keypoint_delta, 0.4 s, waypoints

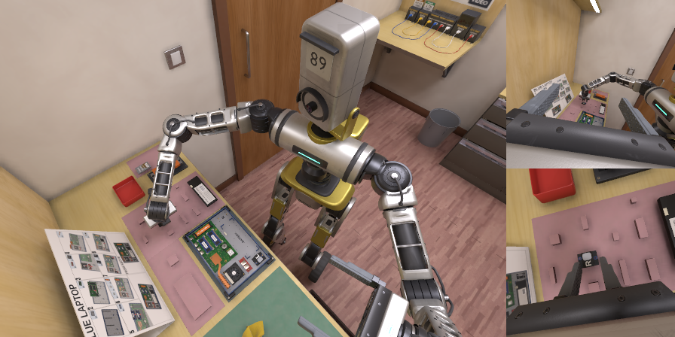R -395 956 477, -28 90 34, 77 0 64, 34. L 105 490 99, -82 7 57, 58 3 82, 110. Base. Camera 1020, -2 80 60, 100 3 0

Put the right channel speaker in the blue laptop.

R488520505498500500498500500 L500500500 B500500500
